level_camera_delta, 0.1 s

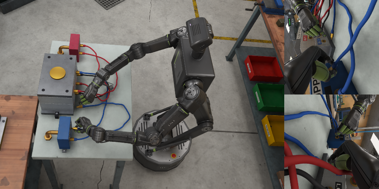R -150 1566 937, -70 70 -15, 4 -17 -99, 0, tips 10 46 124, 17 51 126, 6 44 71, -10 40 62, -21 39 56. L -155 1558 758, -70 71 -3, 4 0 -100, 5, tips 15 -33 124, 16 -60 124, 7 -46 62, -10 -43 55, -22 -42 50. Base. Camera 1620, 12 83 55, 99 -14 0

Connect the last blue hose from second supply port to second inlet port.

R500500500t510539478i508461475m500500498r500500498l500500498 L496500500500500500496t502483494i502515494m500500500r500500500l500500500 B500500500
